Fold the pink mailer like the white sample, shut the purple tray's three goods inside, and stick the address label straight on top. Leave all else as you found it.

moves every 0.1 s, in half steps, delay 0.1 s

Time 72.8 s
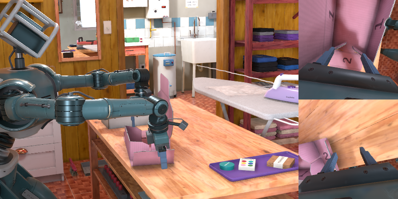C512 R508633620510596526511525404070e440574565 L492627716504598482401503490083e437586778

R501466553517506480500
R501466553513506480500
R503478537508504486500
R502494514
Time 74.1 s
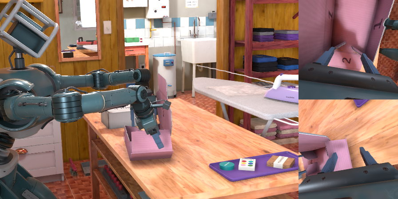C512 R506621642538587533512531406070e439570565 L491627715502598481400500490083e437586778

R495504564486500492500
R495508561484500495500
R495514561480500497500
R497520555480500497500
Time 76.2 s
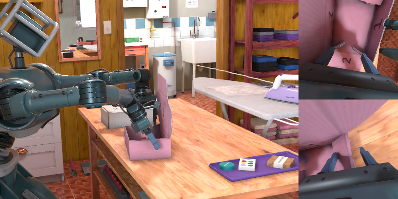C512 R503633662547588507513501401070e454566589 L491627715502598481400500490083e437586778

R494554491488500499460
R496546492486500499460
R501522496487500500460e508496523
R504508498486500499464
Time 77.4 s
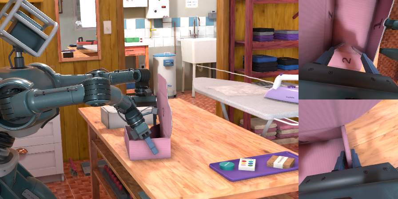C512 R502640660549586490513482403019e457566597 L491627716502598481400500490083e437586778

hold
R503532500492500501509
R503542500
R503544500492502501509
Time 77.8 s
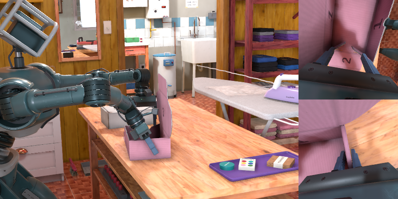C512 R502640660549587491513483402020e457567597 L491627716502598481400500490083e437586778

R503534500493502502509
R502532501
R502528501496500499509
hold
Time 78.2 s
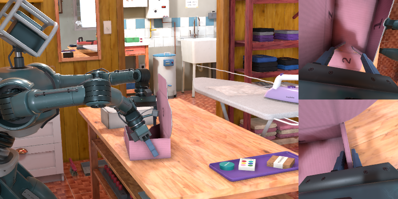C512 R502642660549587490513481403022e457568598 L491627716502598481400500490083e437586778

hold
R503526502496502499500
R504528501
R503536500
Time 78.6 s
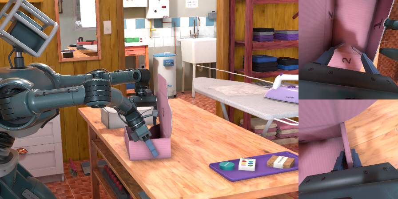C512 R502642660548587490513481403022e457568598 L491627716502598481400500490083e437586778

R504544498
R502544497
R505544496
R505544496495500496500
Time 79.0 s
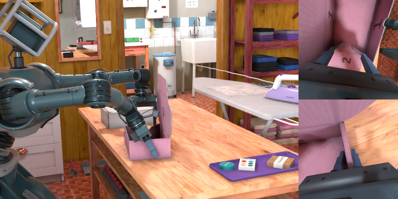C512 R502642660547587490513481403022e457568598 L491627716502598481400501490083e437586778

R505542496
hold
R505540496495500496507 L498536503502500507497
R505532496 L496514505
R505522496 L496492505504498508500
R505514496 L500476507502490507497
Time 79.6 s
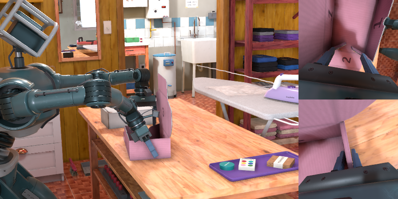C512 R502642660547588490514482403021e457568598 L491627716501598482401499490080e437586778

R505508496 L503468512501480506500
R506508492 L503478527502464507497
R510508487 L502492534504452505500
R511508478 L500500537504446505497
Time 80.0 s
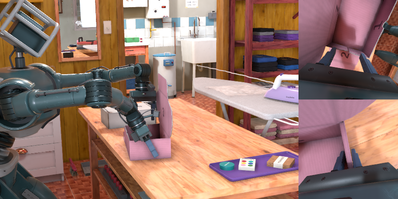C512 R502642659547588490514481403021e457568597 L491622720500599484405495471074e437583778

R513508472 L500502537502446507500
R513508470 L500504537504446508500
R513508470 L500506537504446508500
R512508474 L500510537504446508500e484494518
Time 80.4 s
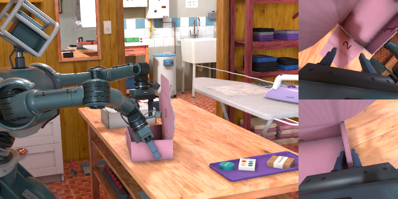C512 R504642655547588490513481403021e456568594 L490622728502599486424493436071e434583783

R509510482 L498516536504446505500
R507514488496500495507 L498520536504444505500
R506518492 L497526535502444507500
R504522495 L498530533502446507500
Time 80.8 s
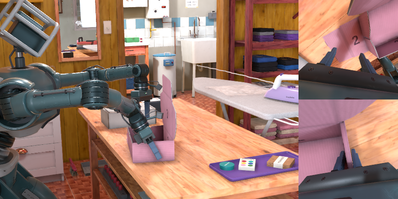C512 R505642652547588490513482403021e455568591 L490625736502599489455491411071e430583786

R504526495 L498534533504446505500
R504528495 L498536533504446505500
L499536532504448505500
L500544527501456506500
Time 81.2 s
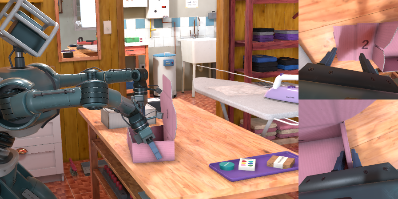C512 R506642652547588490513482403021e455568591 L489631743502600492493492401071e427585789

L501552523502468504500
L500550513500484503500
L502540504e495504504
L503534500500500500500e500502500
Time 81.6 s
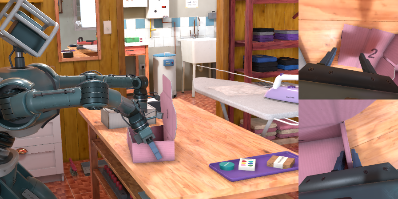C512 R506642652547587490513482403021e455568591 L488641747501600493513493401071e425589791

L503530500e501506498
L501522498e502510497
hold
hold
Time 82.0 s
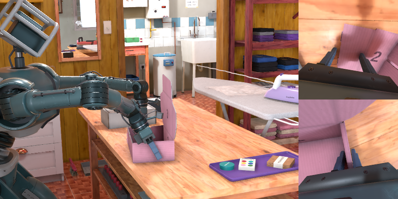C512 R506642652547587490513482403021e455568591 L488645747501600494513493401071e424590791

L506504492
L509502484
L510502480
L507502483
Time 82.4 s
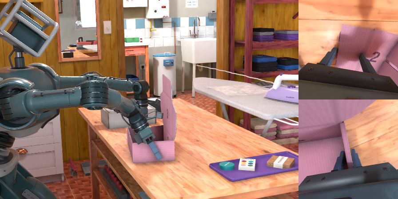C512 R506642652547587490513482403021e455568591 L489645745501600494513494401071e425590790

L504502488
L504500488
L503496490496502499497
L503490490493502500500
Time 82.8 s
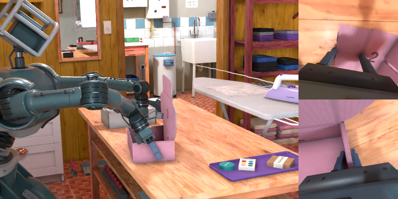C512 R506642652547587490513482403021e455568591 L489645744501600494514494401072e427590789

L504484488490502500500
L502480487488502499500
L503474485488502499500
L503470482488502499500
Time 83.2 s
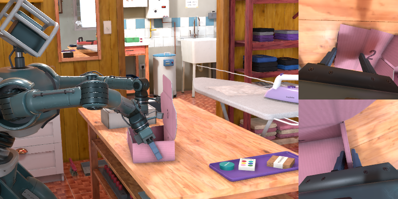C512 R506642652548587490513482403021e455568591 L489642744502600490513490401070e426590790

L504466478488502499500
L505466474
L505466466
L506470462499502502500
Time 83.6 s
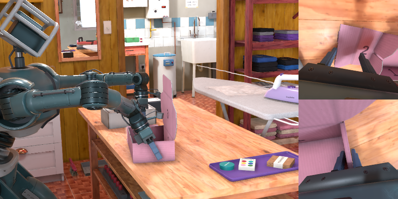C512 R506642652548587490513482403021e455568591 L490634741502599486513485402070e426588790

L506474455502502501500
L505480449504502501500
L506486445504502501500
L507494450504502501500
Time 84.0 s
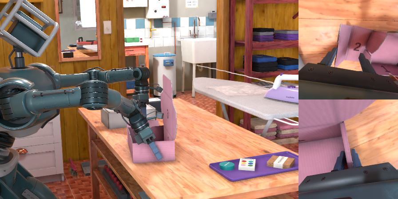C512 R506642652548587490513482403021e455568591 L491627734502599490513490401069e431585786

L503508485
L499520524499500502500
L497530545e474508528
L496534542e475504527
